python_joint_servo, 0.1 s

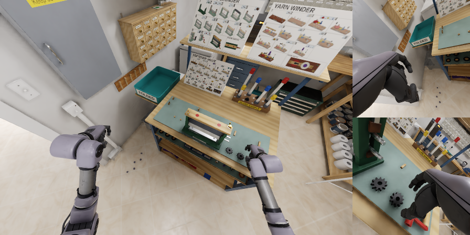R joints -3 28 98 11 -61 29, 472 -463 85, 0 0 -100, 93 -37 0, 61, tips 15 8 125, 24 85 125, 5 85 125, -11 40 66, -27 38 60. L joints 13 21 126 13 -99 17, 488 357 290, 4 3 -100, -99 -14 -4, 17, tips 16 -24 108, 23 -69 110, 5 -44 74, -11 -40 66, -27 -38 60. Torso joints 649. Base. Head 0 55. Camera 232 0 852, 57 0 -82, 0 -100 0
right.servo_j([-0.048, 0.485, 1.706, 0.186, -1.059, 0.505])
right.gripper.move(0.061)
right.move_thumb(0.015, 0.008, 0.125)
right.move_index(0.024, 0.085, 0.125)
right.move_middle(0.005, 0.085, 0.125)
right.move_ring(-0.011, 0.040, 0.066)
right.move_little(-0.027, 0.038, 0.060)
left.servo_j([0.226, 0.366, 2.199, 0.222, -1.731, 0.289])
left.gripper.move(0.017)
left.move_thumb(0.016, -0.024, 0.108)
left.move_index(0.023, -0.069, 0.110)
left.move_middle(0.005, -0.044, 0.074)
left.move_ring(-0.011, -0.040, 0.066)
left.move_little(-0.027, -0.038, 0.060)
torso.move(0.649)
base.move(0.000, 0.000, 0.000)
head.move(0.002, 0.961)

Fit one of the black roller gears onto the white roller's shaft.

right.servo_j([-0.039, 0.469, 1.687, 0.172, -1.051, 0.500])
right.gripper.move(0.062)
right.move_thumb(0.015, 0.009, 0.124)
right.move_ring(-0.011, 0.040, 0.065)
right.move_little(-0.027, 0.037, 0.059)
left.servo_j([0.226, 0.367, 2.199, 0.223, -1.731, 0.289])
left.gripper.move(0.018)
left.move_index(0.023, -0.070, 0.110)
left.move_ring(-0.012, -0.040, 0.065)
